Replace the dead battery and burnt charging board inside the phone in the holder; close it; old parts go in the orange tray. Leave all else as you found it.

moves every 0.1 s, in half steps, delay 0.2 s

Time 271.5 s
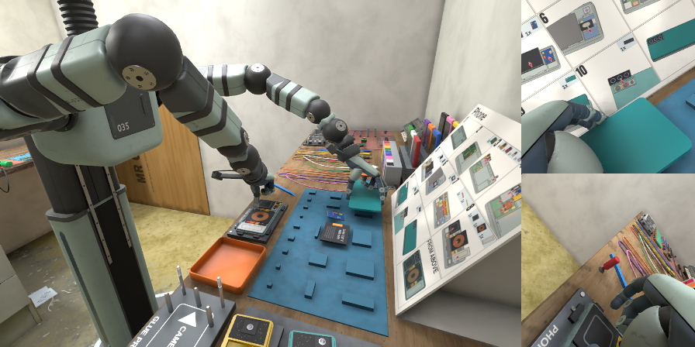C522 R496588417503600508539491592028t513511591i513568592m505537563r492534556e461493345 L565586407484595472407496537068t513500605i520417605m505421606r491464547e498507467

L498518498
L498520500
L496516501t501493501i499507501
Lt500501500i500501500m500501500
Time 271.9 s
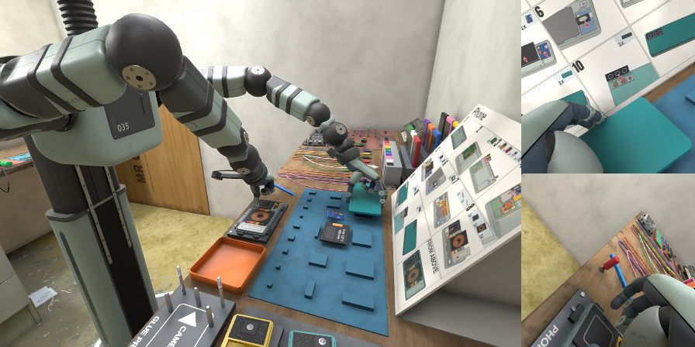C522 R496588417503600508539491592028t513511591i513568592m505537563r492534556e461493345 L565590407484595472407496537068t513500605i520417605m505421606r491464547e498510466

Li500499500m500499500
hold
Lt500499500i500499500m500498500
Lt500501500i500499500m500498500
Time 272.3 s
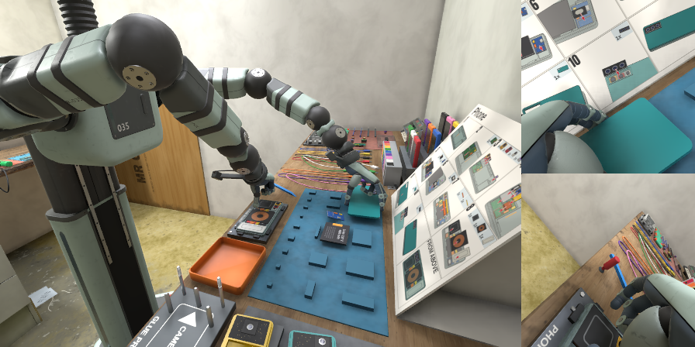C522 R496588417503600508539491592028t513511591i513568592m505537563r492534556e461493345 L565591407484595472407496537071t513502604i520415605m505420606r491464547e498510466

Lt500505500i500497500m500494500
Lt500510498i500496499m500490500r500501504
Lt500507499m500493500r500502506
Li500499500r500502507
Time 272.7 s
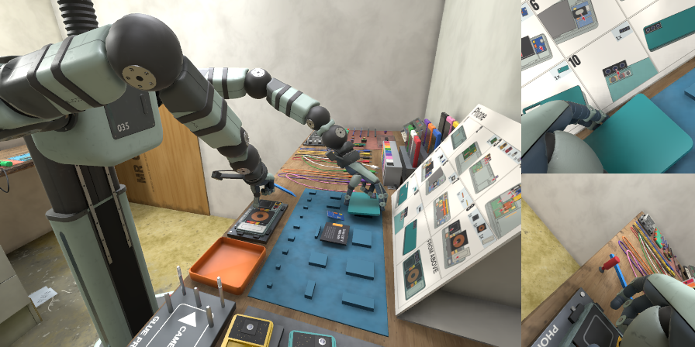C522 R496588417503600508539491592028t513511591i513568592m505537563r492534556e461493345 L565591407484595472407496537080t512507604i520411604m505414606r491464547e498510466

hold
Lr500500503
L496490499
L496474499
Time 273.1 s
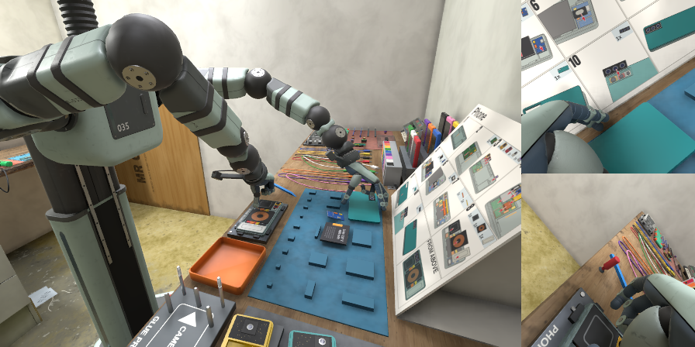C522 R496588417503600508539491592028t513511591i513568592m505537563r492534556e461493345 L565591407484595472407496537080t513511603i520410604m505411606r491466554e498510466

L494462501503502497500
L486464503511502493500
L480470503520502489500
L476474501527502486500
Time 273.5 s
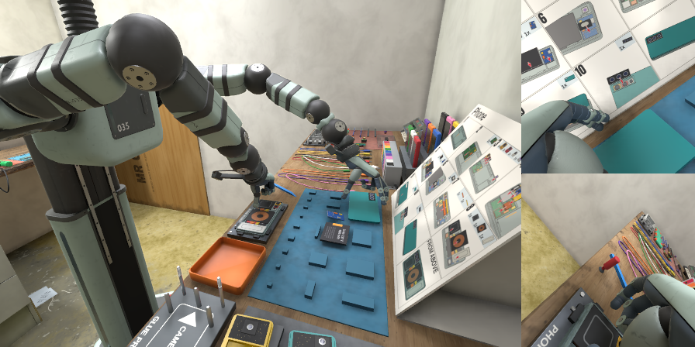C522 R496588417503600508539491592028t513511591i513568592m505537563r492534556e461493345 L564585407486596475407496537080t512511603i520410604m505411606r491466555e498505467

L474478502529502483500
L474480504529502483500
L480486503522502487500
L490492500511502493500
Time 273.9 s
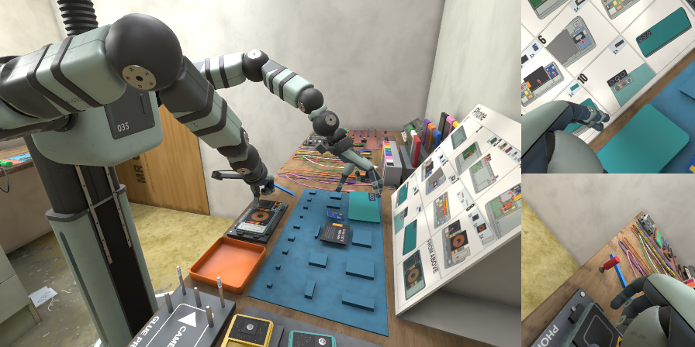C522 R496588416503600508539491592028t513511591i513568592m505537563r492534556e461493345 L560581409497600495408499538080t512511603i520410604m505411606r491466555e497495465

hold
hold
R494508499
R491518498
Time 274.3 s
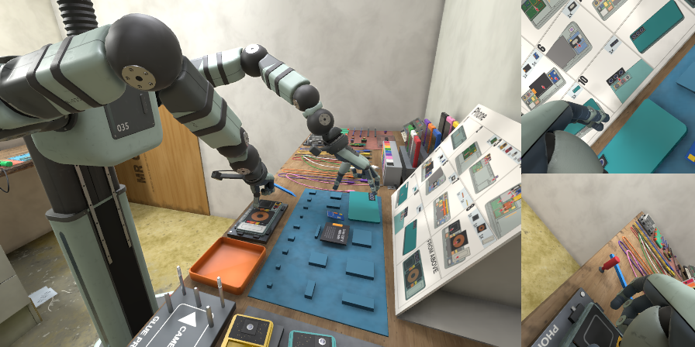C522 R496588417503600508539491592028t513511591i513568592m505537563r492534556e461493345 L559580409500600499408500539080t512511603i520410604m505411606r491466555e497494464

R493516497
R498510500
R499504504
R500502508
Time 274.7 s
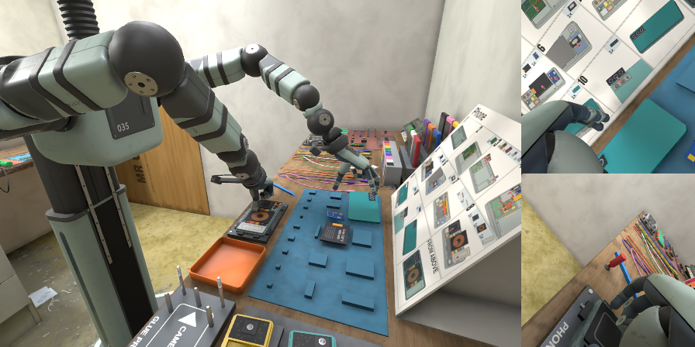C522 R495591416503600508539491592028t513511591i513568592m505537563r492534556e462495345 L559580409500600499408500539080t512511603i520410604m505411606r491466555e497494464

R503502512
R503500512
R503498512
R502496510
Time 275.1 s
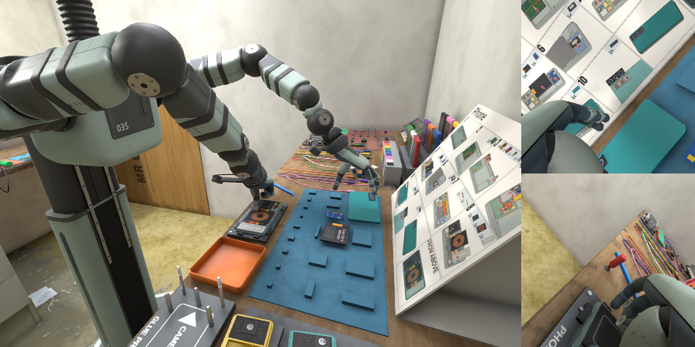C522 R496591417503600508539492592030t513509591i513568592m505537563r492534556e462495346 L559580409500600499408500539080t512511603i520410604m505411606r491466555e497494464

R502494510t499503499
R500494508
R500492508t499504498
R500490508t499505498
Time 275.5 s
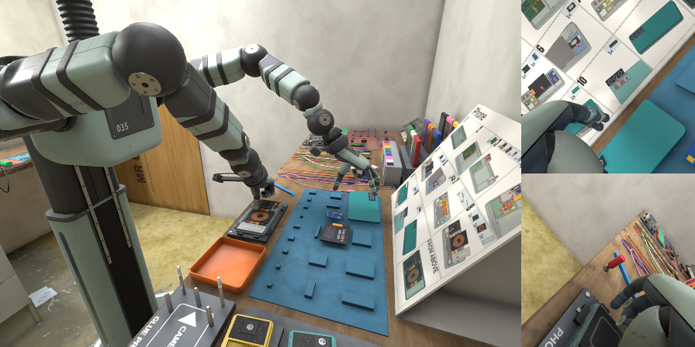C522 R496590418503600507539492592031t514508592i513568592m505537563r492534556e462495347 L559580409500600500408500539080t512511603i520410604m505411606r491466555e497494464

R500490508
Rt499505498
Rt499505497
Rt499506497
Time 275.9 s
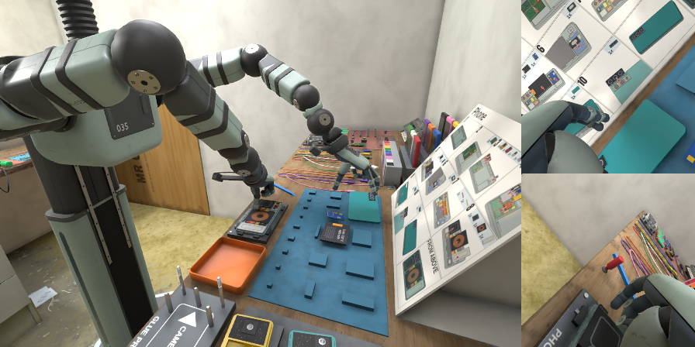C522 R496589418503600508539492592030t513509592i513568592m505537563r492534556e462494347 L559580409500600500408500539080t512511603i520410604m505411606r491466555e497494464

hold
R499496506
R496496501t498505497
R496498499t498505497
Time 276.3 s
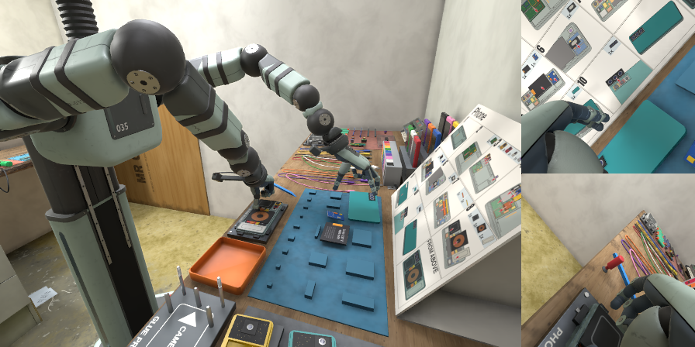C522 R496589417503600508539492592029t513511591i513568592m505537563r492534556e462494346 L559580408500600500408500539080t512511603i520410604m505411606r491466555e497494464

R496498499
R498498498t499502498
R498498498t499501498
R498498498t499499499
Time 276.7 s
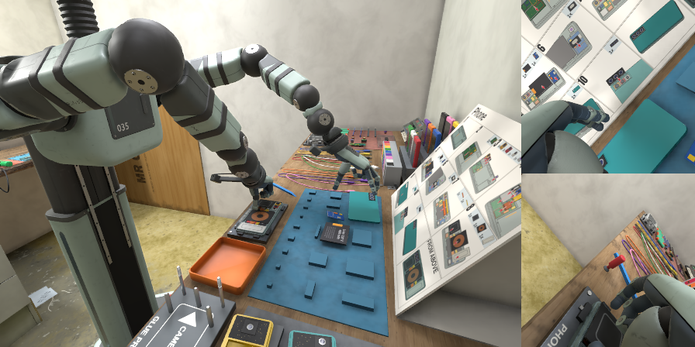C522 R495590416503600508539491592025t512514589i513568592m505537563r492534556e462494345 L559580409500600499408500539080t512511603i520410604m505411606r491466555e497494464

R495496495t501495501i500501500e498502490
R493486487t501491505i499505503e494494485
R489480478t503491505e491486479
R480482457496500501500t501494503e484476467
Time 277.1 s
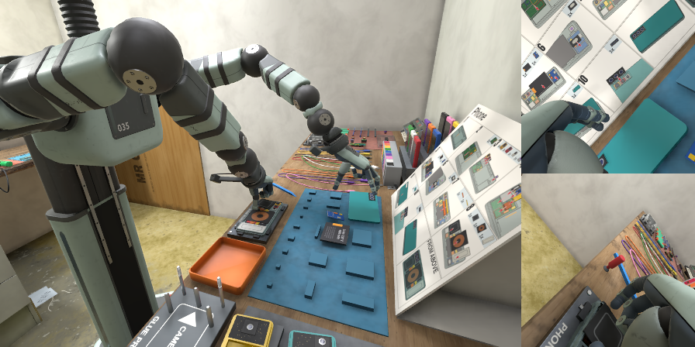C522 R495589415503600508539491592029t513511591i513569593m505537563r492534556e461493343 L559580409500600499408500539080t512511603i520410604m505411606r491466555e497494464

R472490439494500501500t499498501i500501501
R474496442
R480496459498500502500
R489498480
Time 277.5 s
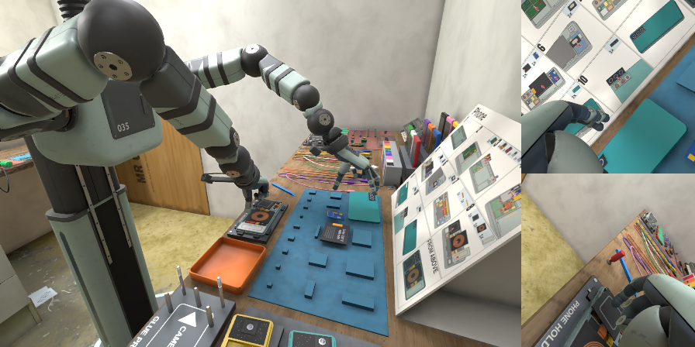C522 R490586405503600506539494592036t513506594i512573595m505537563r492534556e457489336 L559580409500600499408500539080t512511603i520410604m505411606r491466555e497494464

hold
hold
hold
hold
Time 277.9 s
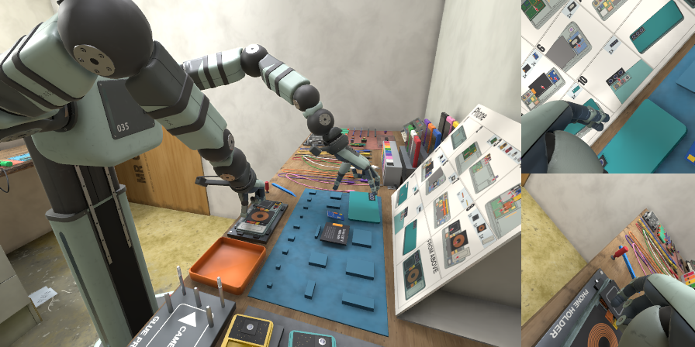C522 R489586402502600505539495592036t512506594i512573595m505537563r492534556e456488334 L559580409500600499408500539080t512511603i520410604m505411606r491466555e497494464

R498498498
R498492500t500503497i500497496
R501480504t501505496i501495496
R506472519t501504498i501497499
R516474544502500498500t500506500i501494499m500500499r500500499
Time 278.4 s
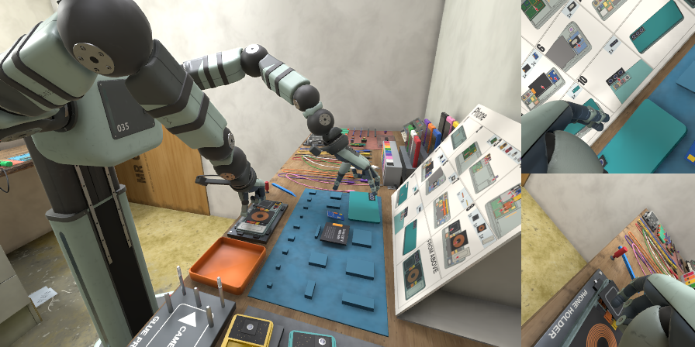C522 R489585402502600505539495592032t513509592i513569592m505537563r492534556e456487334 L559580409500600499408500539080t512511603i520410604m505411606r491466555e497494464

R524490558503500497500t500501500i500499500m499500500r499500500
R524508560503500497500t500500499i500500499m499500500r499500500
R517522545503500497500m500500501r500500501
R507526521m501500500r501500500
